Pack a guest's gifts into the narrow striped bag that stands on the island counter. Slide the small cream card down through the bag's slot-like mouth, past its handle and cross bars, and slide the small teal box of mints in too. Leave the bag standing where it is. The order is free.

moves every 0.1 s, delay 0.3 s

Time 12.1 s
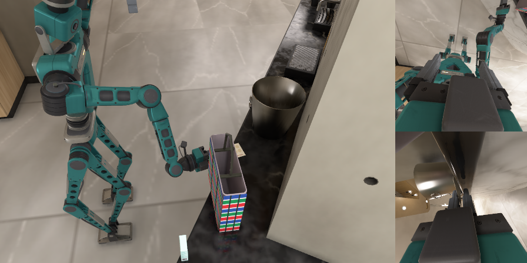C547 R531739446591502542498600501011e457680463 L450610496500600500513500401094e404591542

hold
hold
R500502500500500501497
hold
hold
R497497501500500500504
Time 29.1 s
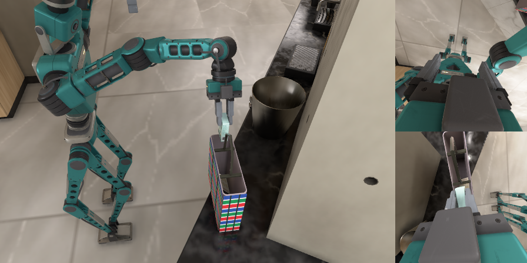C547 R524660407506591458401500487022e456632458 L450610497500600500513500401094e404591542

R500520499499500500500e499507510
R500524499e499509510
R500526500e500511509
R500527501e500512509
R500527500e500511508
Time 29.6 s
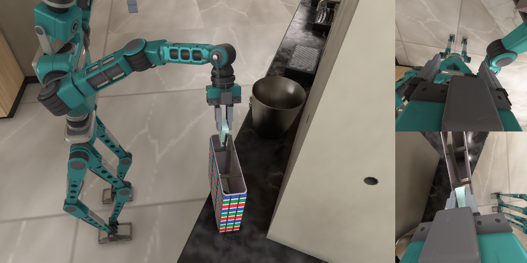C547 R524668407506590457401500487022e456636462 L450610497500600500513500401094e404591542

R500527500e499510507
R501526500
R501525498
R500523496
R500521493
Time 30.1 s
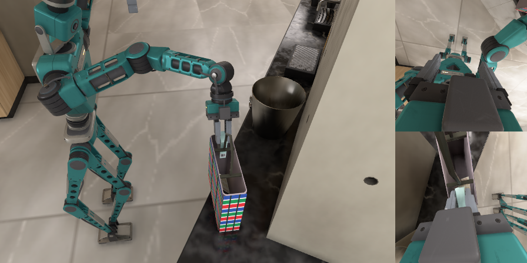C547 R524683407506590457401500487022e456642465 L450610497500600500514500401094e404591542

R501517493
R501512494
R501507496
hold
hold
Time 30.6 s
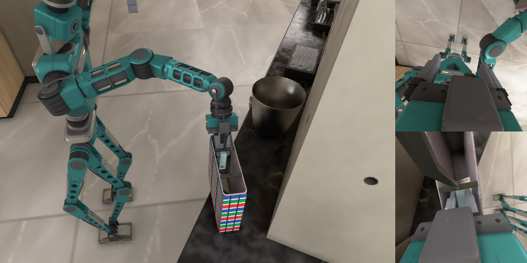C547 R524694404506590457401500487022e458647465 L450610497500600500513500401094e404591542

hold
hold
R500500501500500500510
R500500500500500500506
hold
hold
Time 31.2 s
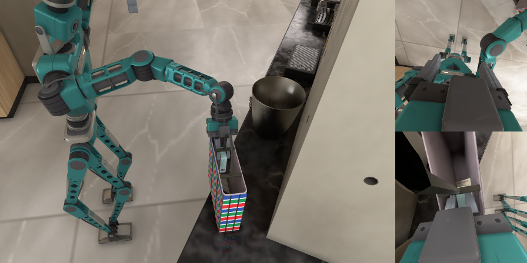C547 R525696403506590457401500487024e458648465 L450610497500600500513500401094e404591542

R500499501
R499496502
R499491504
R499485507499499500500
R499478510
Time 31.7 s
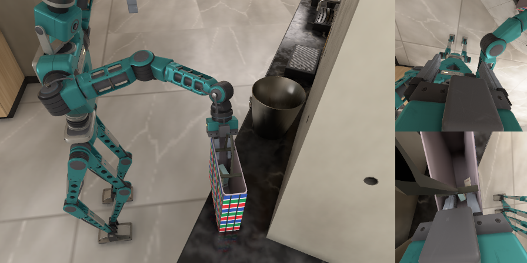C547 R524695404506590457401500487028e458647465 L450610497500600500513500401094e404591542

R498471510e495485503
R498465511500500499539e495481502
R500462515e495483501
R501462520500500500540e496485499
R503465527500500501540e496487498
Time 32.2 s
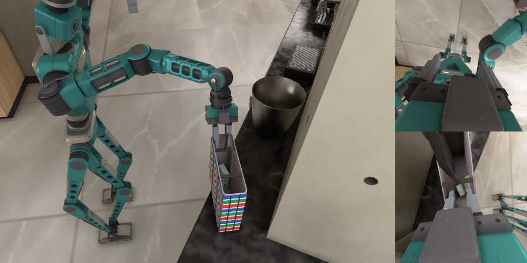C547 R524682409507590456401500486028e455641467 L450610497500600500513500401094e404591542

R505468532500500500540e498489497
R505476527500501500539e499492495
R503485518
R502493509
hold
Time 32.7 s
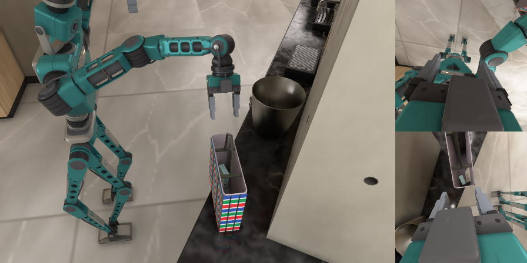C547 R525663423506590456401500486073e454635466 L450610497500600500513500401094e404591542

hold
hold
hold
hold
hold
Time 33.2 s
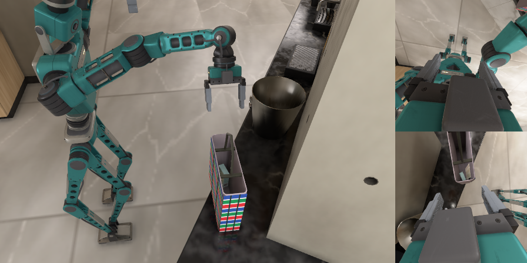C547 R526662425506590456401500487094e454634465 L450610497500600500513500401094e404591542

hold
hold
hold
hold
hold
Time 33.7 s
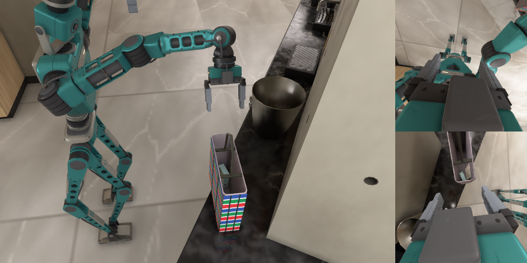C547 R526662425506590456401500487094e454634465 L450610497500600500513500401094e404591542

done
